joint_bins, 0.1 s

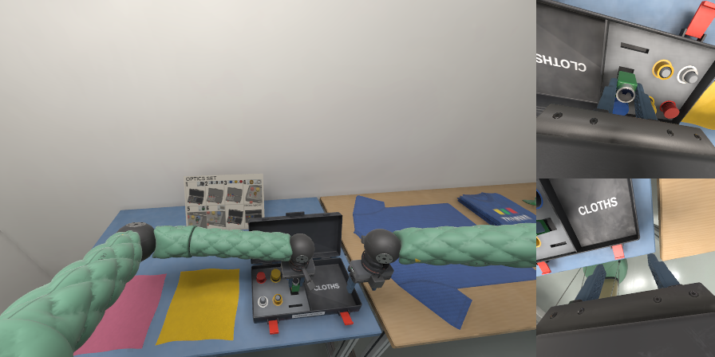R joints 93 65 -123 134 -112 67 -114, 503 -296 182, 0 0 -100, 13 -99 0, 70. L joints 61 21 -94 110 59 -86 97, 563 -93 90, 0 1 -100, -12 99 1, 28. Torso joints 858. Base. Camera 153 -2 836, 83 2 -55, 2 -100 0

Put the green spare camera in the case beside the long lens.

128 128 128 128 128 128 128 163 128 128 128 128 128 128 128 37 128 128 128 128
